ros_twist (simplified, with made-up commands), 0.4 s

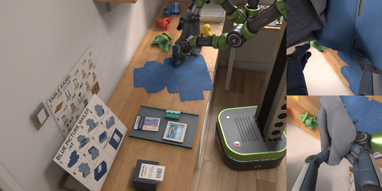R 465 -257 364, 40 -9 -91, -33 91 -23, 3, tips 0 -2 143, 12 22 145, -12 15 148. L 550 -261 64, 17 -78 -61, 19 63 -75, 111, tips 0 60 147, 12 -68 146, -12 -68 146. Base. Camera 736 1313 1221, 4 -72 -70, -99 3 -10

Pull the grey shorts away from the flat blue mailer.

right_twist: {linear: {x: -0.001, y: -0.006, z: -0.001}, angular: {x: 0.00, y: 0.00, z: 0.00}}
right_gripper: {position: 0.000}
right_thumb: {thumb_x: 0.000, thumb_y: 0.000, thumb_z: 0.000}
right_index: {index_x: 0.000, index_y: 0.000, index_z: 0.000}
right_middle: {middle_x: 0.000, middle_y: 0.000, middle_z: 0.000}
left_twist: {linear: {x: -0.001, y: 0.000, z: 0.000}, angular: {x: 0.00, y: 0.00, z: 0.00}}
left_gripper: {position: 0.126}
left_thumb: {thumb_x: 0.000, thumb_y: 0.017, thumb_z: -0.005}
left_index: {index_x: 0.000, index_y: 0.000, index_z: 0.000}
left_middle: {middle_x: 0.000, middle_y: 0.000, middle_z: 0.000}
cmd_vel: {linear: {x: 0.000, y: 0.000}, angular: {z: 0.000}}
